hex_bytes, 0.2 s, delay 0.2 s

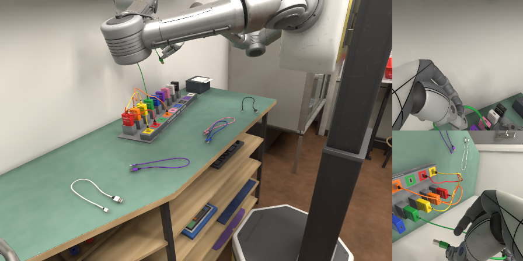R -152 241 1183, -70 60 39, -29 26 -92, 11, tips 15 31 135, 16 70 135, 7 47 80, -11 43 71. L -232 166 1150, 39 82 43, 74 0 -67, 0, tips 19 -47 124, 19 -58 125, 7 -48 67, -11 -47 60. Base. Camera 1373, -2 48 88, 100 4 0

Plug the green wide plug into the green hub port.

80080386F8048157EBE61800800800800800800800800800800800800800800800800800800FFF800800800800800800800800800800800800800800800
